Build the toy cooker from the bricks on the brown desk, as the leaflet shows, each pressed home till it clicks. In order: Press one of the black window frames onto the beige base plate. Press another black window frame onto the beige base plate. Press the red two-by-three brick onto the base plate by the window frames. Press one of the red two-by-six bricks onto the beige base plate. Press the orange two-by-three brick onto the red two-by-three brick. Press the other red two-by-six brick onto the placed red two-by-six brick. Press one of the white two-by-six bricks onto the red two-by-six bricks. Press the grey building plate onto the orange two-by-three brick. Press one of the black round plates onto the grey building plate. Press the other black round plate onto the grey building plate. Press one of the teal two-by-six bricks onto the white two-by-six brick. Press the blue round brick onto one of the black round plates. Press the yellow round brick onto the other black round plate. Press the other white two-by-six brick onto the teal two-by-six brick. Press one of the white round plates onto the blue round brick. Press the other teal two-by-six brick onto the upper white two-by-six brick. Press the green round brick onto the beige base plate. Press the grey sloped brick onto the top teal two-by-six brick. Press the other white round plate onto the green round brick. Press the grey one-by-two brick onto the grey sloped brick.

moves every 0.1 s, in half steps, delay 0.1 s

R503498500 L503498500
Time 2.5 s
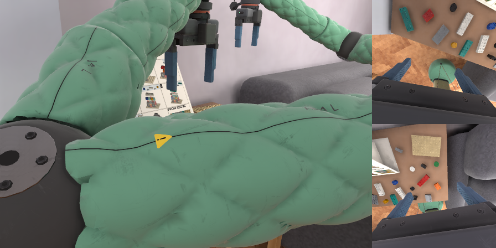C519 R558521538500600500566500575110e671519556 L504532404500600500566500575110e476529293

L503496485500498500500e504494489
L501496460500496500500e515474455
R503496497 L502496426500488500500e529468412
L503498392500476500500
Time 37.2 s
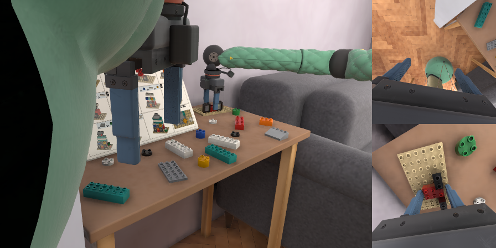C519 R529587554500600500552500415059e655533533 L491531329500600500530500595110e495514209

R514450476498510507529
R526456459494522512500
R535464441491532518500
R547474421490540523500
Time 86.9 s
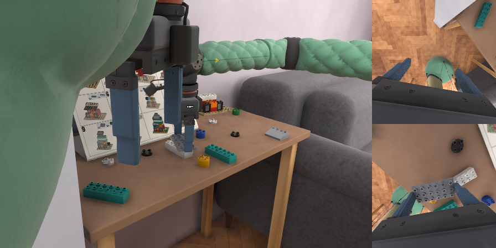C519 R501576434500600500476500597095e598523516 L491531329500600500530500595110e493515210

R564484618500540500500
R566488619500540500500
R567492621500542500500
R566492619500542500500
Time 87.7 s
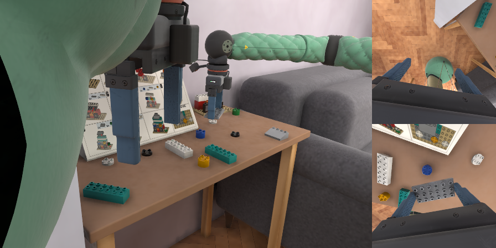C519 R527571484500600500535500594095e644521533 L491531329500600500530500595110e494514209

R545490628500540500500e569500506 Le491508508
R534488632500540500500e555496504
R523488633500542500500
R509488632502542499500
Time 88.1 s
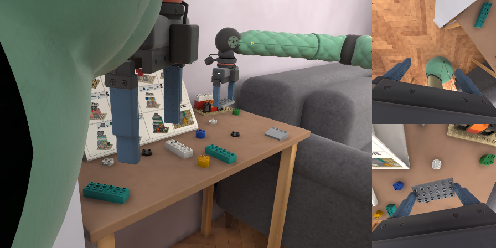C519 R537569511500600499561501579095e661520535 L491531329500600500530500595110e494515209

R488486631502538499500
R472490628503534500500
R466500620501526502500
R468510603501518502500
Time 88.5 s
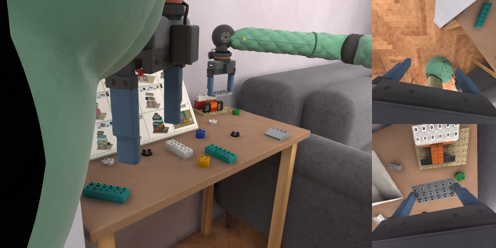C519 R535568539500600499581500559095e661520535 L491531329500600500530500595110e494515209

R479522569
R490528532503502500500
R498520510 L504496499
R500506500
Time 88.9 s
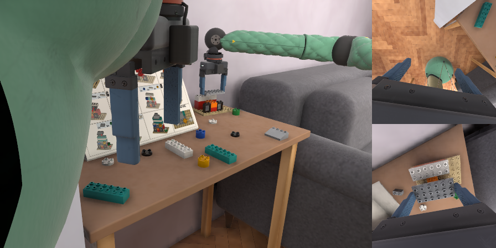C519 R530572554500600499586500552095e656522534 L491531329500600500530500595110e494515209

hold
hold
hold
hold
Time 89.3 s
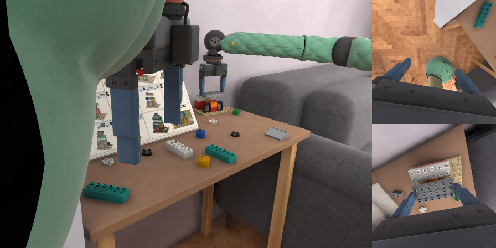C519 R530573554500600500585500552095e655522534 L491531329500600500530500595110e494515209

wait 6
R501506502
R501514502498502501500
R501516502
R503512500
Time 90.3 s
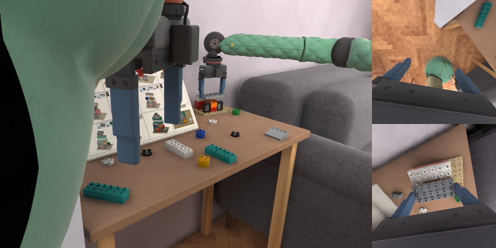C519 R530576554500600499586501551095e655523534 L491531329500600500530500595110e494515209

R503510500e489502499
R501508502
R501506502
R503510500
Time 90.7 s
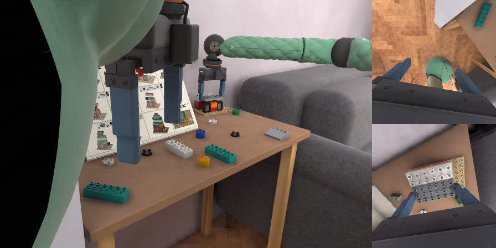C519 R530578555500600499586501551095e655523534 L491531329500600500530500595110e495514208

R503508500
R503508500
R503512500
R503518500
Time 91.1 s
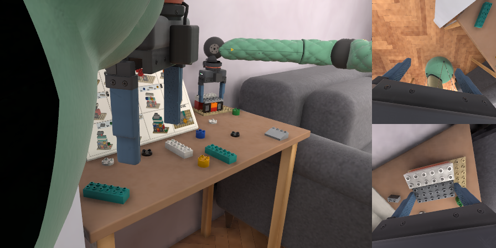C519 R530580555500600499586501551095e655524534 L491531329500600500530500595110e495514208

R503526500499500498500
R506532501
hold
hold
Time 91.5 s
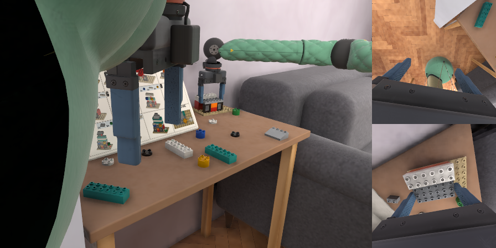C519 R530581555500600499586501551095e654525534 L491531328500600500530500595110e494514209

hold
R503516500
R503508500500500500500
R503502500
R503498500500500500514
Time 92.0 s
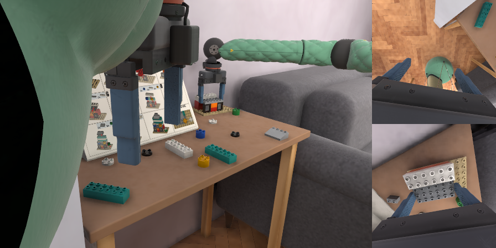C519 R530581555500600499586501551095e655525534 L491531329500600500530500595110e494514209

R503498500500500500508
hold
hold
R503498497
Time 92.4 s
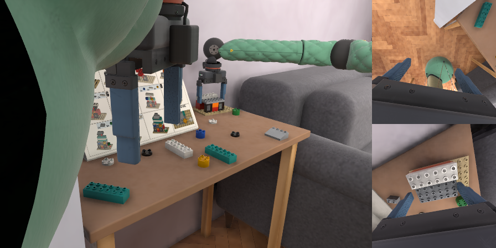C519 R530581555500600499586500551105e655525534 L491531329500600500530500595110e495514209

hold
hold
hold
R503478500
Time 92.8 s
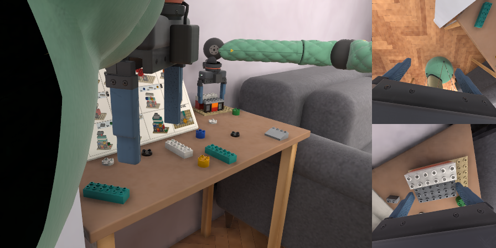C519 R530581555500600499586500551103e655525534 L491531329500600500530500595110e495514208

R503460497
R508454478501496502500
R513464453500490500460
R521474421500478500460
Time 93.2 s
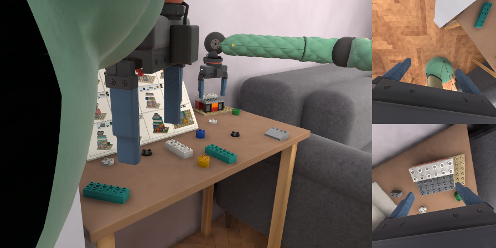C519 R531574552500600500585500553103e656523534 L491531329500600500530500595110e495514208

R525486395500468500460
R528496379500460500460e520500502 Le489504509
R530500375500456500467e514498501
R532502371498454501500 Le488508510
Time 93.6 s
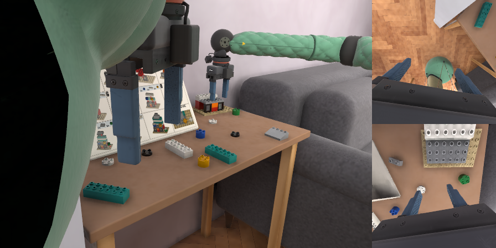C519 R536572530500600500570500572063e661522535 L491531329500600500530500595110e495514208

R531504372497456500500
R532498374499456498500
R532506374499456498500
R528510385500464500500
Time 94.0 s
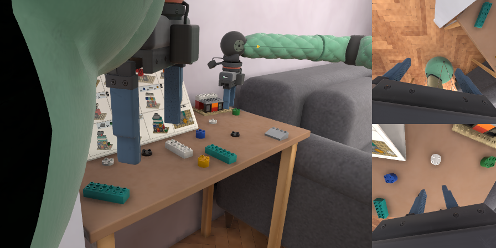C519 R542573503500600500543500590040e664521535 L491531329500600500530500595110e494515209

R522516410500476500500
R516526441
R507528474497496500500
R504518492
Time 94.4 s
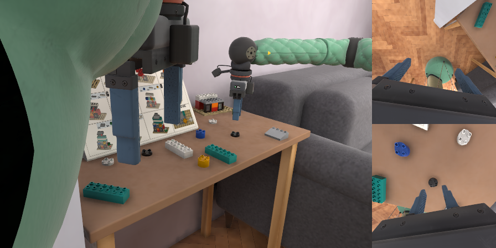C519 R545577487500600501529499596040e662523535 L491531329500600500530500595110e494515209

hold
R503498500
hold
hold
